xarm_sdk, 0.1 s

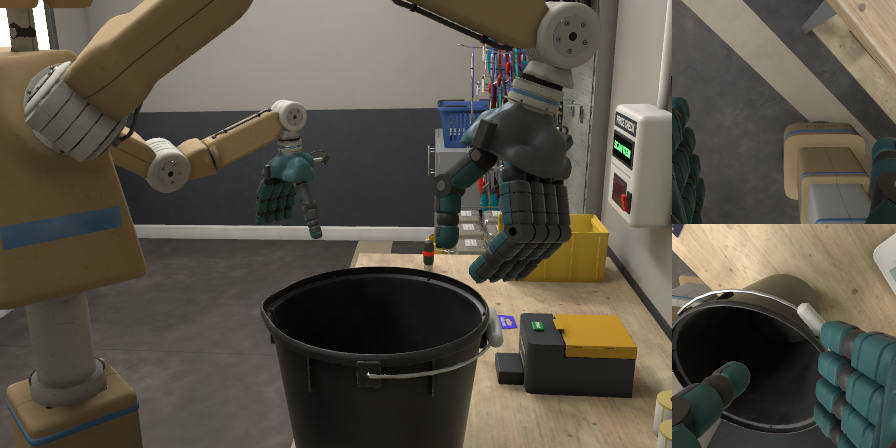R 364 -615 1236, -26 20 -95, 4 -98 -22, 62, tips 0 -45 180, 43 42 183, 14 42 183, -14 42 183, -43 42 183. L 653 241 1024, 0 0 -100, 0 -100 0, 156, tips 0 97 180, 43 -93 183, 14 -93 183, -14 -93 183, -43 -93 183. Camera -260 -1159 1514, 57 77 -29, 79 -61 -3
right.set_servo_cartesian([363.9, -615.5, 1235.6, -167.2, 14.1, 5.3])
right.set_gripper_position(336)
right.move_thumb(0.0, -45.4, 180.0)
right.move_index(42.7, 42.2, 183.3)
right.move_middle(14.2, 42.2, 183.3)
right.move_ring(-14.2, 42.2, 183.3)
right.move_little(-42.7, 42.2, 183.3)
left.set_servo_cartesian([653.0, 241.4, 1024.2, -179.9, 0.1, 0.0])
left.set_gripper_position(850)
left.move_thumb(0.0, 96.6, 180.2)
left.move_index(42.7, -93.4, 183.4)
left.move_middle(14.2, -93.4, 183.4)
left.move_ring(-14.2, -93.4, 183.4)
left.move_little(-42.7, -93.4, 183.4)

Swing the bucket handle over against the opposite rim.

right.set_servo_cartesian([361.7, -629.6, 1227.0, -164.9, 11.8, 15.9])
right.set_gripper_position(339)
right.move_thumb(0.0, -45.9, 180.0)
right.move_index(42.7, 42.3, 183.2)
right.move_middle(14.2, 42.3, 183.2)
right.move_ring(-14.2, 42.3, 183.2)
right.move_little(-42.7, 42.3, 183.2)
left.set_servo_cartesian([652.7, 241.4, 1023.7, -180.0, 0.1, 0.1])
